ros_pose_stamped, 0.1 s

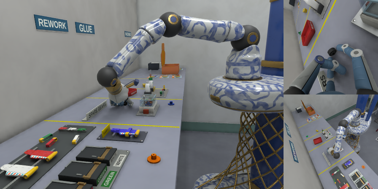R 563 -192 23, -37 -71 -60, 28 53 -80, 39, tips 0 29 103, 25 12 149, -24 12 149. Base. Camera 746 699 282, -28 -93 -25, -95 30 -4
pose: {position: {x: 0.5630, y: -0.1923, z: 0.0230}, orientation: {x: -0.214, y: -0.868, z: 0.435, w: 0.106}}
gripper: {position: 0.0391}
thumb: {thumb_x: 0.0000, thumb_y: 0.0286, thumb_z: 0.1025}
index: {index_x: 0.0246, index_y: 0.0119, index_z: 0.1490}
middle: {middle_x: -0.0238, middle_y: 0.0121, middle_z: 0.1488}
base: {forward: 0.0000, left: 0.0000, turn_left: 0.000}

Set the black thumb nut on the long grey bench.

pose: {position: {x: 0.5631, y: -0.1921, z: 0.0226}, orientation: {x: -0.214, y: -0.868, z: 0.435, w: 0.106}}
gripper: {position: 0.0446}
thumb: {thumb_x: 0.0000, thumb_y: 0.0286, thumb_z: 0.1026}
index: {index_x: 0.0233, index_y: 0.0197, index_z: 0.1469}
middle: {middle_x: -0.0254, middle_y: 0.0176, middle_z: 0.1471}
